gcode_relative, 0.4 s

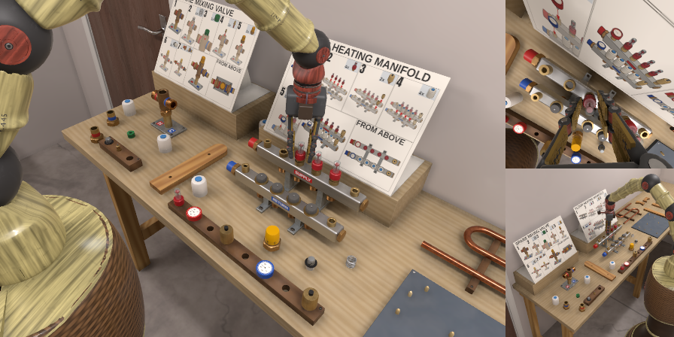R 572 -373 150, 0 0 -100, 28 -96 0, 33. Base. Camera -201 -558 760, 70 29 -65, 38 -92 0

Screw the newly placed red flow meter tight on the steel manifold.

G91 G1 X0.3 Y-0.1 Z0.0 A-0.2 B0.3 C51.1 S33.1
